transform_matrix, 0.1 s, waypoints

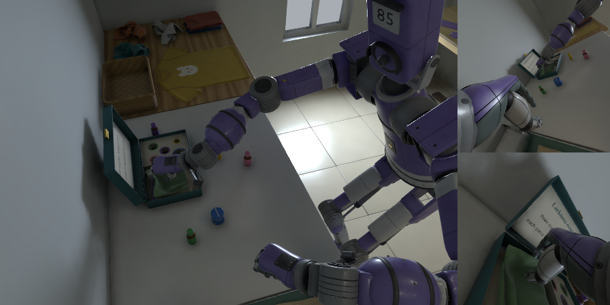R 781 -192 49, 31 -32 -89, 90 -21 39, 15, tips 15 25 124, 15 68 125, 7 43 74, -10 40 66. L 555 289 188, 15 -21 -97, -55 79 -26, 13, tips 15 -27 124, 15 -67 126, 6 -44 74, -10 -40 66. Base. Camera 711 624 971, -15 -68 -72, -96 27 -5
right matrix: 0.311 0.897 0.313 0.781 0.923 -0.208 -0.323 -0.192 -0.225 0.389 -0.893 0.049; gripper: 0.015; thumb: 0.015 0.025 0.124; index: 0.015 0.068 0.125; middle: 0.007 0.043 0.074; ring: -0.010 0.040 0.066
left matrix: -0.820 -0.553 0.148 0.555 -0.572 0.792 -0.214 0.289 0.001 -0.260 -0.966 0.188; gripper: 0.013; thumb: 0.015 -0.027 0.124; index: 0.015 -0.067 0.126; middle: 0.006 -0.044 0.074; ring: -0.010 -0.040 0.066
base: 0.000 0.000 0.000

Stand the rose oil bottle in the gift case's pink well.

right matrix: 0.311 0.897 0.313 0.781 0.923 -0.208 -0.323 -0.192 -0.225 0.389 -0.893 0.056; gripper: 0.016; index: 0.015 0.069 0.126; middle: 0.006 0.043 0.074
left matrix: -0.823 -0.550 0.144 0.555 -0.568 0.795 -0.211 0.289 0.001 -0.255 -0.967 0.189; gripper: 0.014; index: 0.015 -0.068 0.125; middle: 0.006 -0.044 0.073
base: 0.001 0.000 0.000
